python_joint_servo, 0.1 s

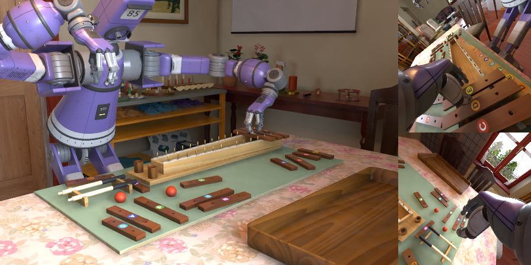R joints 137 68 -66 122 -92 92 -135, 460 -229 336, 0 0 -100, 98 17 0, 36, tips 15 21 124, 24 72 125, 6 72 125, -10 40 67. L joints 117 77 -92 72 128 -87 -98, 445 436 95, -2 0 -100, 0 100 0, 34, tips 15 -21 125, 24 -71 126, 6 -71 125, -10 -43 56. Torso joints 331. Base. Camera 1434 -779 448, -71 66 -23, 68 73 0
right.servo_j([2.388, 1.180, -1.155, 2.130, -1.606, 1.606, -2.364])
right.gripper.move(0.036)
right.move_thumb(0.015, 0.021, 0.124)
right.move_index(0.024, 0.072, 0.125)
right.move_middle(0.006, 0.072, 0.125)
right.move_ring(-0.010, 0.040, 0.067)
left.servo_j([2.034, 1.339, -1.609, 1.259, 2.239, -1.515, -1.711])
left.gripper.move(0.034)
left.move_thumb(0.015, -0.021, 0.125)
left.move_index(0.024, -0.071, 0.126)
left.move_middle(0.006, -0.071, 0.125)
left.move_ring(-0.010, -0.043, 0.056)
torso.move(0.331)
base.move(0.000, 0.000, 0.000)

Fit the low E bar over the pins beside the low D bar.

right.move_index(0.024, 0.073, 0.125)
left.servo_j([2.077, 1.350, -1.574, 1.273, 2.224, -1.573, -1.661])
left.gripper.move(0.037)
left.move_thumb(0.015, -0.019, 0.125)
left.move_index(0.024, -0.070, 0.126)
left.move_middle(0.006, -0.070, 0.125)
left.move_ring(-0.010, -0.042, 0.058)
